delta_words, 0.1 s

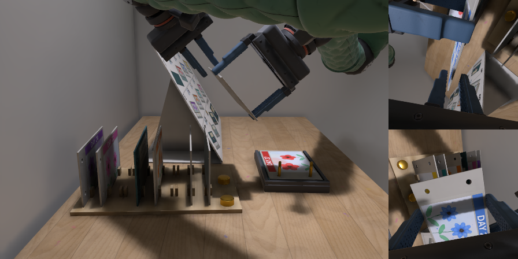R 78 101 630, -76 65 -5, -65 -76 -6, 99. L 25 59 699, 55 72 42, -78 63 -6, 20. Base. Camera 1092, 0 26 96, 100 1 0

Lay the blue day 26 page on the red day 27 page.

R right 16 down 16 away 4 cw 1 tipright 5 close 14 L left 4 down 5 near 6 tipnear 1 cw 1 tipleft 6 B500500500
